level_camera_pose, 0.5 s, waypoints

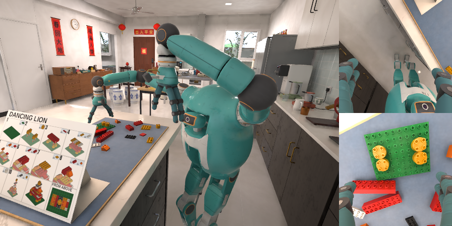R -431 402 1083, 0 100 1, 60 -1 80, 126, tips 0 -80 143, 12 78 145, -12 78 144. L -7 181 573, 0 100 0, -57 0 82, 126, tips 0 75 145, 12 -74 147, -12 -74 147. Base. Camera 502, 1 31 95, 100 -4 0
R392601521500600501560499580126t500500500i500500500m500500500 L498545393500600500443500582126t500500500i500500500m500500500 B500500500

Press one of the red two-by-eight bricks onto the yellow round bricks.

R392602517507600496561499579126t500501500m500501499
